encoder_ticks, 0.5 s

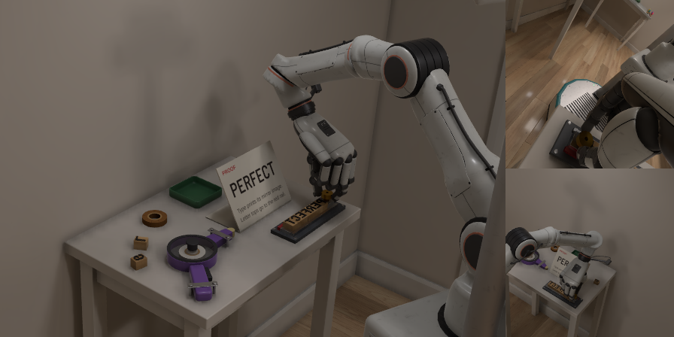R joints -5 43 74 -52 122 122, 596 -16 49, 0 1 -100, -92 -38 0, 10, tips 17 44 176, 27 85 178, 10 64 99, -14 59 88, -31 57 80. Torso joints 418. Camera -776 1041 993, 76 -47 -46, -50 -87 6
1996,2532,2893,1451,3436,3432,10,17,44,176,27,85,178,10,64,99,-14,59,88,-31,57,80,418

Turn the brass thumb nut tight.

1996,2532,2893,1452,3435,3433,17,19,39,176,24,91,177,10,64,98,-14,59,88,-30,57,80,418
